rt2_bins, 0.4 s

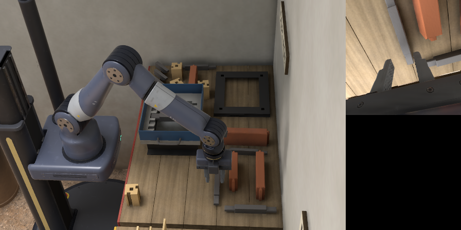R 554 -159 92, 0 1 -100, 100 -1 0, 37. Base. Camera 642 -1259 1465, -13 71 -69, 99 11 -8

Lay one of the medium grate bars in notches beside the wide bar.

0 129 126 122 128 128 130 168 128 128 128
